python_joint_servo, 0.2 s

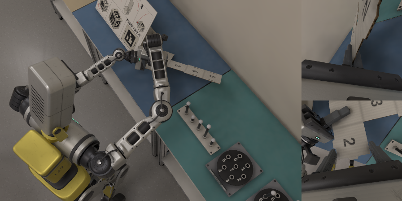R joints 96 13 -75 60 -94 104 28, 552 -77 1014, 4 1 -100, 33 -94 0, 86. L joints 42 3 -26 71 -107 43 -105, 631 -50 936, 53 -83 -17, -55 -19 -81, 1. Torso joints 355. Camera -45 -550 2265, 32 27 -91, 62 -79 -2
right.servo_j([1.668, 0.226, -1.317, 1.051, -1.644, 1.822, 0.489])
right.gripper.move(0.086)
left.servo_j([0.733, 0.060, -0.450, 1.239, -1.876, 0.746, -1.837])
left.gripper.move(0.001)
torso.move(0.355)

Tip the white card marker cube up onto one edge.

right.gripper.move(0.110)
left.servo_j([0.734, 0.060, -0.451, 1.238, -1.876, 0.749, -1.836])
left.gripper.move(0.000)
